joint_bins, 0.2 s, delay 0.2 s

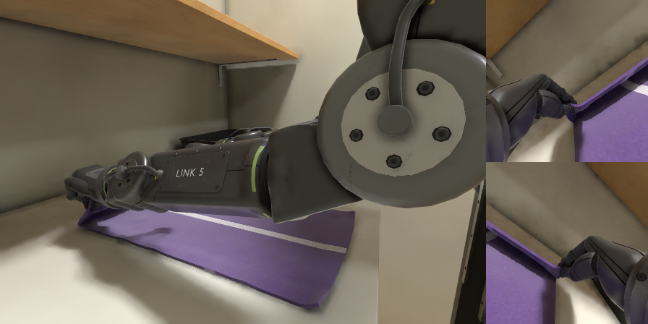R joints 10 9 -44 78 -70 -37 95, 545 -36 43, 63 7 -77, 77 -2 64, 0, tips 10 32 105, 20 40 105, 6 42 107, -8 36 47, -18 35 43. L joints -3 13 -9 85 -21 -3 38, 547 211 44, 63 -11 -77, -77 2 -64, 0, tips 11 -34 105, 21 -41 105, 5 -41 105, -8 -36 47, -18 -35 42. Torso joints 841. Base. Camera 97 481 220, 45 -86 -22, -89 -46 -1

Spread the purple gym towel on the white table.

125 129 127 129 124 126 132 0 128 128 128 128 128 128 128 128 128 128 128 128 128 128 128 123 127 130 131 128 130 127 0 128 128 128 128 128 128 128 128 128 128 128 128 128 128 128 128 128 128 128
